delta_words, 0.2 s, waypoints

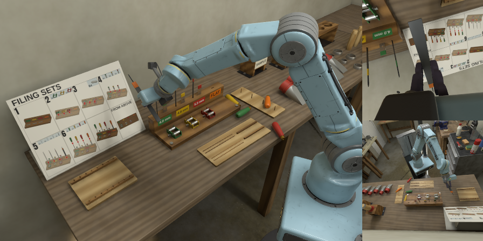R -112 590 822, -53 78 32, -68 -16 -72, 15. Camera 819, -1 63 77, 100 1 0

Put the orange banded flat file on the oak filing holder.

R right 34 up 13 away 41 tipaway 5 tipleft 5 close 15
